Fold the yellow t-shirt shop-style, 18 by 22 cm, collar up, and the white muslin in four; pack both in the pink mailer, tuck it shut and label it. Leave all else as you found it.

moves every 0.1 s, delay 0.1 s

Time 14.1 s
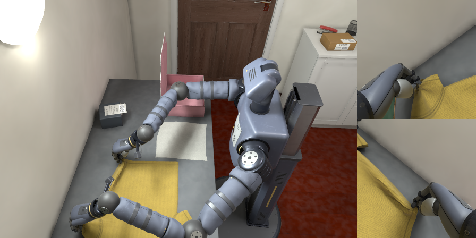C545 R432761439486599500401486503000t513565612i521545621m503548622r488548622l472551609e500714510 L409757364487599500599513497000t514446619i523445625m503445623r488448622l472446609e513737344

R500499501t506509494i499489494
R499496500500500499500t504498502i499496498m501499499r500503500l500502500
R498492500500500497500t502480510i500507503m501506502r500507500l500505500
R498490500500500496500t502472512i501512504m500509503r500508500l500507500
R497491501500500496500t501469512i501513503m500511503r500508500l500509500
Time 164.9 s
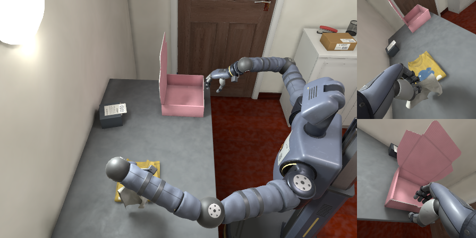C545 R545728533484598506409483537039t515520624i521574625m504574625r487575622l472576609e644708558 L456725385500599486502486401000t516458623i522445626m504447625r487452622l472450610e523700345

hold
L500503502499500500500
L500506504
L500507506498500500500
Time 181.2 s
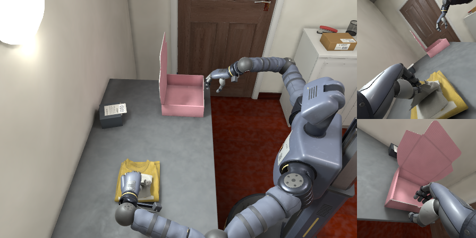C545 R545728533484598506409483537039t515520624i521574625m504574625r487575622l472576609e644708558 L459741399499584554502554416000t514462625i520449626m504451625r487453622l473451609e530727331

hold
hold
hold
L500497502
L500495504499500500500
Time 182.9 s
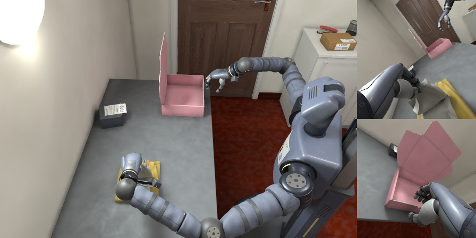C545 R545728533484598506409483537039t515520624i521574625m504574625r487575622l472576609e644708558 L458733413499588548502548412000t514462625i520449626m504451625r487453622l473451609e526722338

L500501511498500500500
L500505508
L500508505
L500510502
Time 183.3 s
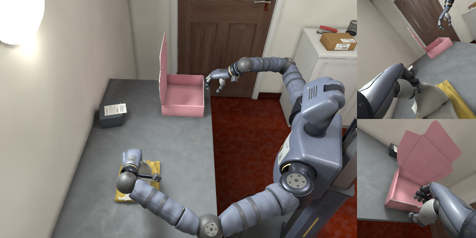C545 R545728533484598506409483537039t515520624i521574625m504574625r487575622l472576609e644708558 L458733418499589546502546411000t514462625i520449626m504451625r487453622l473451609e524721341

L500509501
L500507500
L500504500
hold
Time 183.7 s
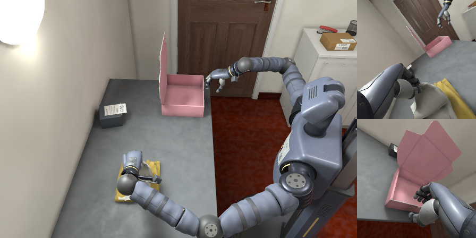C545 R545728533484599506409483537039t515520624i521574625m504574625r487575622l472576609e644708558 L458737418499589546502546411000t514462625i520449626m504451625r487453622l473451609e525723342

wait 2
L501497501499500500500
L501494503
L500492505499500500500
L500491505499500500500
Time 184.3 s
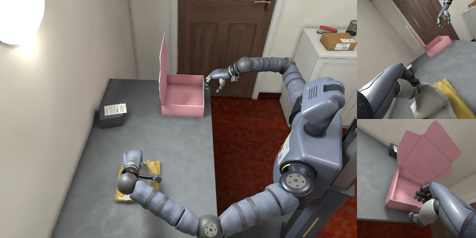C545 R545728533484599506409483537039t515520624i521574625m504574625r487575622l472576609e644708558 L458736419499589545502545411000t514462625i520449626m504451625r487453622l473451609e524723342

L500492506498500500500
L500493508498500500500
L500495511498500500500
L500498512
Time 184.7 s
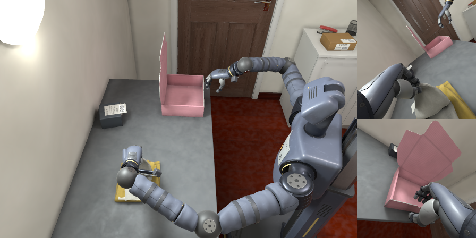C545 R545728533484598506409483537039t515520624i521574625m504574625r487575622l472576609e644708558 L458733421499590543502543410000t514462625i520449626m504451625r487453622l473451609e523720344

L500501512499500500500
L500504510499500500500
L500509506
L500513502
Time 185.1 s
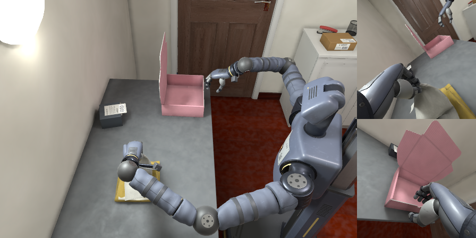C545 R545728533484598506409483537039t515520624i521574625m504574625r487575622l472576609e644708558 L458733426499591541502541409000t514462625i520449626m504451625r487453622l473451609e522720348

L500511497
L500507492502500500500
L500502488503500500500
L501499485503500500500
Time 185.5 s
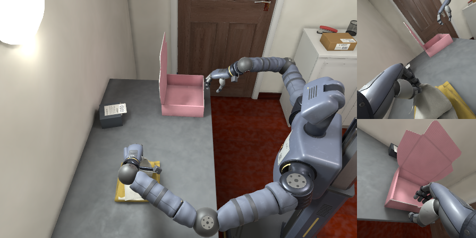C545 R545728533484599506409483537039t515520624i521574625m504574625r487575622l472576609e644708558 L458738425499591542502542409000t514462625i520449626m504451625r487453622l473451609e523723347

L501499483502500500500e505499486
L500499483502500500500
L500500483502500500500
L501502483503500500500
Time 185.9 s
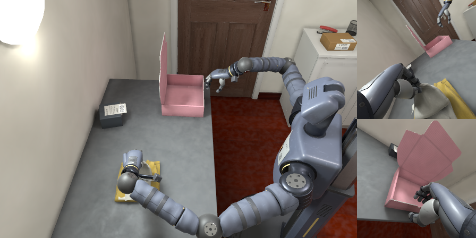C545 R545728533484599506409483537039t515520624i521574625m504574625r487575622l472576609e644708558 L458737418499589546502546411000t514462625i520449626m504451625r487453622l473451609e524723342

L501503483503500500500
L501503483502500500500
L501504483502500500500
L501505484502500500500
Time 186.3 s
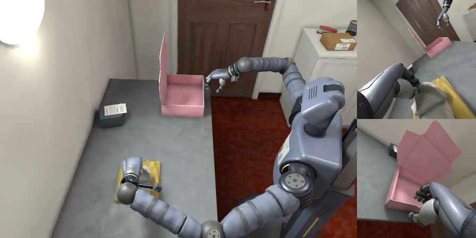C545 R545728533484599506409483537039t515520624i521574625m504574625r487575622l472576609e644708558 L459738411499587549502549413000t514462625i520449626m504451625r487453622l473451609e527725337

L500506485502500500500
L501508486502500500500
L501509487502500500500
L500509487502500500500
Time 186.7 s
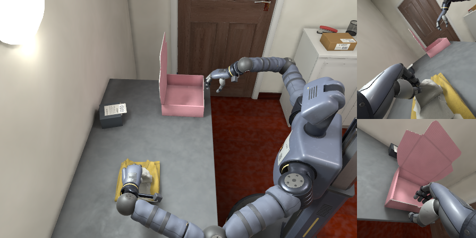C545 R545728533484599506409483537039t515520624i521574625m504574625r487575622l472576609e644708558 L459741405499585552502552415000t514462625i520449626m504451625r487453622l473451609e529727333

L500510488502500500500
L501511489502500500500
L501510490
L500510490501500500500
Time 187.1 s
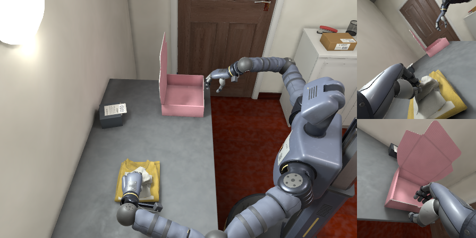C545 R545728533484599506409483537039t515520624i521574625m504574625r487575622l472576609e644708558 L459745399498584555502555416000t514462625i520449626m504451625r487453622l473451609e531730331

L500510492502500500500
L500511493
L500510493501500500500
L500510494502500500500
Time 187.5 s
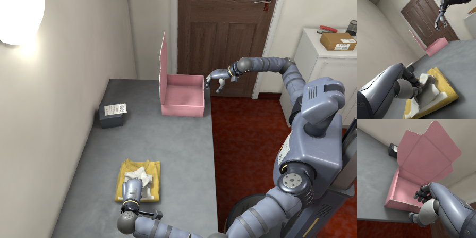C545 R545728533484599506409483537039t515520624i521574625m504574625r487575622l472576609e644708558 L459750396498583556502556417000t514462625i520448626m504451625r487453622l473451609e532732330

L500509496
L500509497501501500500e501500500
L500508497
L500507497501500500500
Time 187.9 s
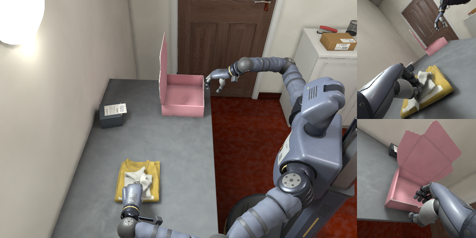C545 R545728533484598506409483537039t515520624i521574625m504574625r487575622l472576609e644708558 L459754394499581558502558419000t514462625i520448626m504450625r487453622l473451609e533733330

hold
hold
hold
L501500500
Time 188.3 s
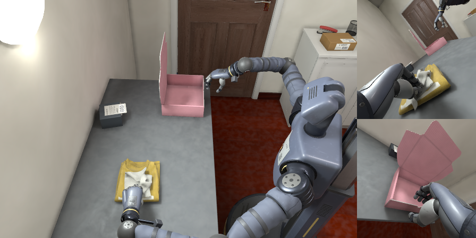C545 R545728533484598506409483537039t515520624i521574625m504574625r487575622l472576609e644708558 L459756393499581559502559419000t514462625i520448626m504450625r487453622l473451609e533734330

hold
L500498500
L499494501
L498491501
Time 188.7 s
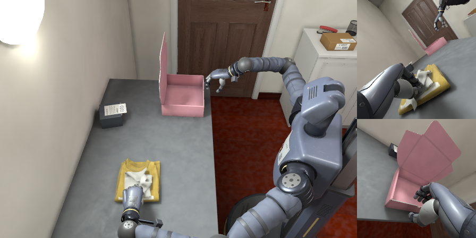C545 R545728533484599506409483537039t515520624i521574625m504574625r487575622l472576609e644708558 L459756393499581559502559419000t514462625i520448626m504450625r487453622l473451609e533734329

L498489502499500500500
L498488502
L497487503499500500500
L496487503499500500500
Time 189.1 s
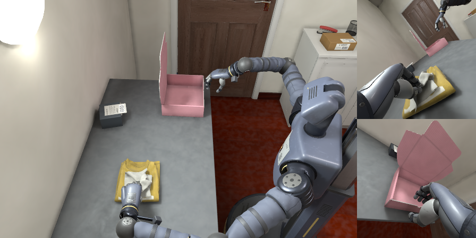C545 R545728533484598506409483537039t515520624i521574625m504574625r487575622l472576609e644708558 L459751394499581558502558419000t514462625i520448626m504450625r487453622l473451609e532732330

L496487504499500500500
L496488504499500500500
L495489504499500500500
L495491504
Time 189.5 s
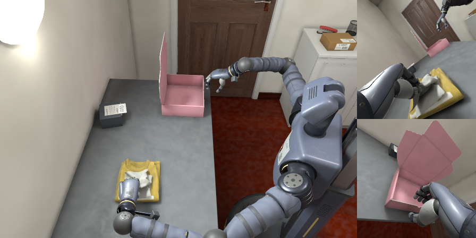C545 R545728533484598506409483537039t515520624i521574625m504574625r487575622l472576609e644708558 L457746395499582557502557418000t514462625i520448626m504450625r487453622l473451609e530729332

L496493503
L497495502
hold
hold
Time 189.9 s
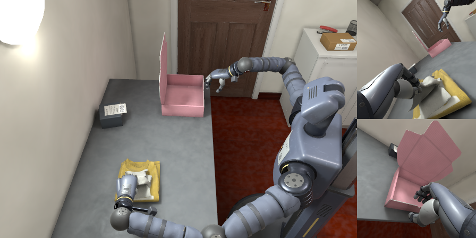C545 R545728533484598506409483537039t515520624i521574625m504574625r487575622l472576609e644708558 L455742396499582557502557418000t514462625i520448626m504450625r487453622l473451609e528727335

hold
hold
L500502499
L500504498
L501505497
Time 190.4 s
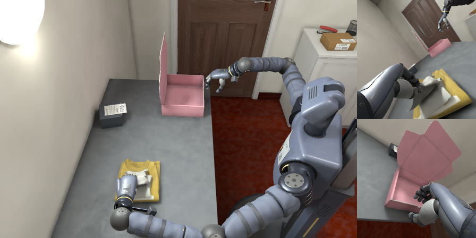C545 R545728533484598506409483537039t515520624i521574625m504574625r487575622l472576609e644708558 L455743396499582557502557418000t514462625i520448626m504450625r487453622l473451609e528727335

L501506497
L501507497
L501508497501500500500
L501509497
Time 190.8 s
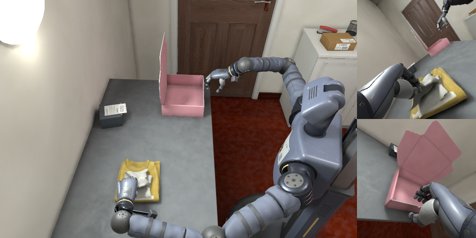C545 R545728533484598506409483537039t515520624i521574625m504574625r487575622l472576609e644708558 L455746395499582557502557418000t514462625i520448626m504450625r487453622l473451609e529728335

L501509497501500500500
L502509497
L504509497
L505508497501500500500
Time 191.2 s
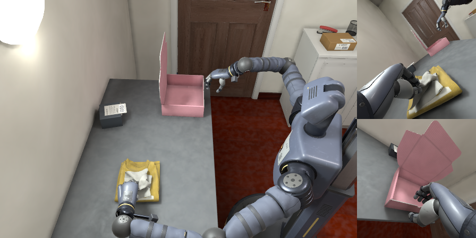C545 R545728533484599506409483537039t515520624i521574625m504574625r487575622l472576609e644708558 L456750394499582558502558418000t514462625i520448626m504450625r487453622l473451609e530731334

L505508498
L505508498501500500500
L505507499501500500500
L504507499501500500500e504501494
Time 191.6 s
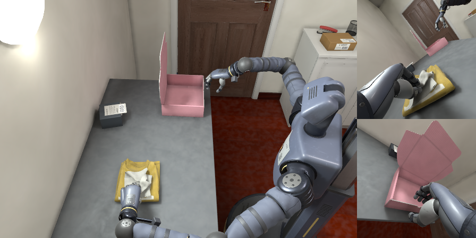C545 R545728533484599506409483537039t515520624i521574625m504574625r487575622l472576609e644708558 L458753393499581559502559419000t514462625i520448626m504450625r487453622l473451609e532733331

L504506499501500500500
L504505500501500500500
L504504500
hold
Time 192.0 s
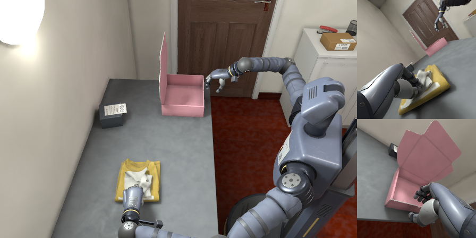C545 R545728533484599506409483537039t515520624i521574625m504574625r487575622l472576609e644708558 L460756393499580560502560420000t514462625i520448626m504450625r487453622l473451609e534734329

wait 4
Lt502479492i500513495m500505498r500499500
Lt502487496i501507498m500500499r500496500l499496500
Lt501497498i501499499m500495500r500492500l499494500
Lt500501499i500495500m500494500r500492500l500492500
Li500494499m500494500r500494500l500494500
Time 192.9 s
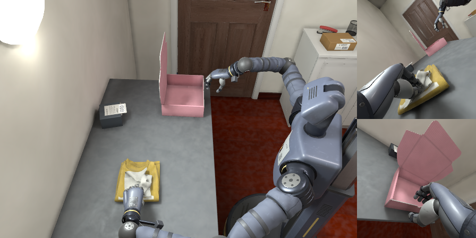C545 R545728533484598506409483537039t515520624i521574625m504574625r487575622l472576609e644708558 L460756393499580560502560420000t515461625i521449626m504449625r488450622l472448609e534734329

Lt501501499i500492499m500497500
Li501495499l500498500
Li500498500
Lt500502500i500499500m500499500r500498500l500498500
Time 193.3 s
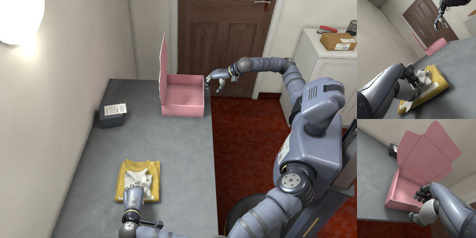C545 R545728533484598506409483537039t515520624i521574625m504574625r487575622l472576609e644708558 L460756393499580560502560420005t515463624i521443625m504443625r488444622l472442609e534734329

L500499501
Lt500503500i500498500m500497500r500496500l500497500
L500499500
L500498500t500504500i500497500m500496500r500496500l500496500
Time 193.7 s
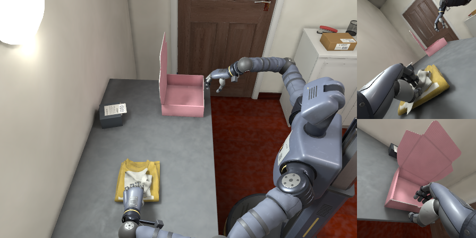C545 R545728533484598506409483537039t515520624i521574625m504574625r487575622l472576609e644708558 L460756393499580560502560420009t515465624i521441625m504441625r488441622l472439609e534734329

hold
L501498500t500504500i500496500m500496500r500496500l500496500
L501498499
L500498498t500504500i500495500m500495500r500496500l500495500
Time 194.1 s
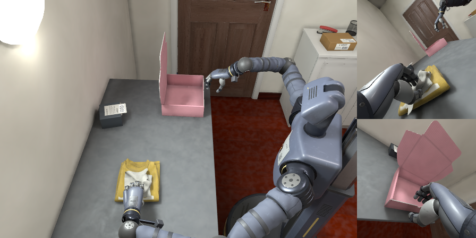C545 R545728533484599506409483537039t515520624i521574625m504574625r487575622l472576609e644708558 L460755393499580560502560420017t515469624i521438625m504437625r487436622l472435609e534734329

L500498497499500500500
L500497497t500505500i500495500m500495500r500495500l500495500
L500497497499500500500
L500494496498500500500t501506500i500495500m500495500r500495500l500495500
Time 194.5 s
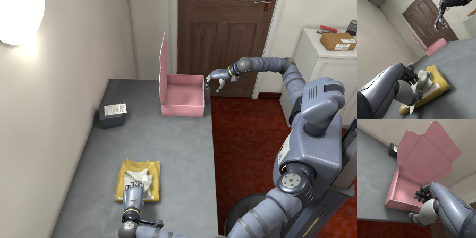C545 R545728533484598506409483537039t515520624i521574625m504574625r487575622l472576609e644708558 L460754392499580559502559420027t514474624i521432625m504432625r487432622l472429609e534734328

L500489495497500500500
L501485495496498500500t500504500i500496500m500496500r500496500l500496500
L502485497495494500500
L504485500496489499500
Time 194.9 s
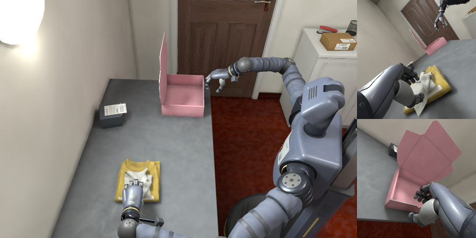C545 R545728533484599506409483537039t515520624i521574625m504574625r487575622l472576609e644708558 L460750390497583555504555417037t515479624i521427625m504427625r487427622l472425609e534731326

L506485503496485499500
L507485505496483499500
L508486506497483499500
L508487508497483499500t500501500i500499500l500499500
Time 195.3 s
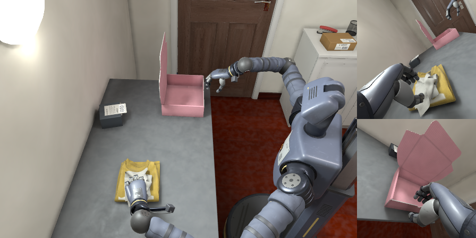C545 R545728533484599506409483537039t515520624i521574625m504574625r487575622l472576609e644708558 L462743391487587548524549416038t515479624i521427625m504426625r487426622l472424609e541727316

L508488509496482499500
L508490510497482499500
L507493510498482499500
L507496511499482499500
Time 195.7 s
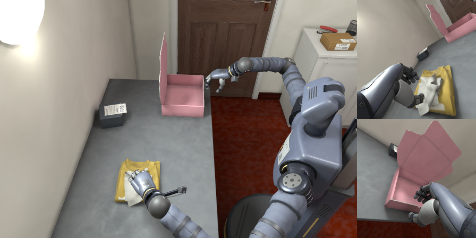C545 R545728533484599506409483537039t515520624i521574625m504574625r487575622l472576609e644708558 L465739395477589538547545424039t515480624i521426625m504426625r487426622l472423609e547721309

L507497512500482500500
L508497513500482500500
L508498515500482500500e495497504
L507498516500482500500
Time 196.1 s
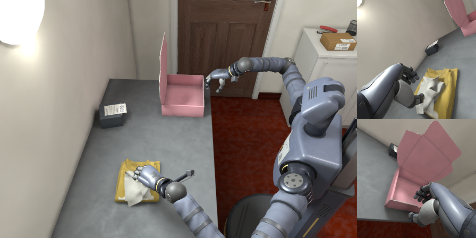C545 R545728533484599506409483537039t515520624i521574625m504574625r487575622l472576609e644708558 L468738400468590530565544438039t515480624i521426625m504426625r487426622l472423609e548718308

L506498516501482500500
L505498517501482501500
L505498517500482501500
L504498516500483500500
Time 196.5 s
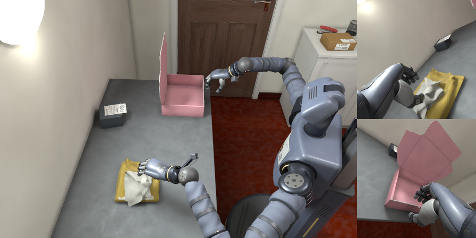C545 R545728533484598506409483537039t515520624i521574625m504574625r487575622l472576609e644708558 L471737407460589521579545458039t515480624i521426625m504426625r487426622l472423609e543720313

L504499515500484500500
L503500515500484501500
L502500515500484502500
L502502515500485502500
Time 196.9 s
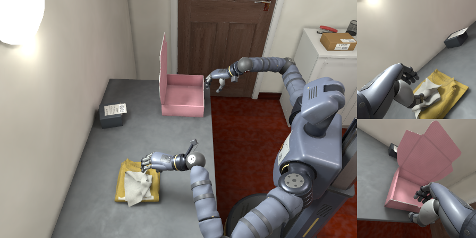C545 R545728533484598506409483537039t515520624i521574625m504574625r487575622l472576609e644708558 L472736413455589511586546479039t515480624i521426625m504426625r487426622l472423609e534724324

L501504514500486502500
L500505513500487503500e487506530
L500507513499487503500e488504530
L500508512499488503500
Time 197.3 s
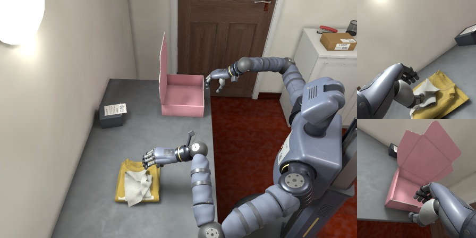C545 R545728533484598506409483537039t515520624i521574625m504574625r487575622l472576609e644708558 L472738419451587501587549498039t515480624i521426625m504426625r487426622l472423609e527728338

L499508512500488503500
L499508511500489502500
L498508510500490502500
L498508509500491502500
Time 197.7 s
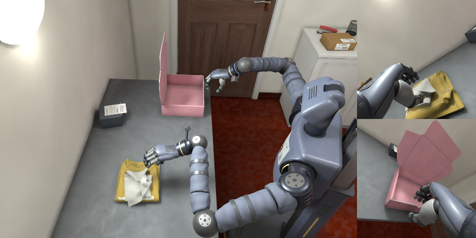C545 R545728533484599506409483537039t515520624i521574625m504574625r487575622l472576609e644708558 L472741424448585492584553513039t515480624i521426625m504426625r487426622l472423609e523730350

L498508508500491501500
L498506506500493501500
L499503503
hold
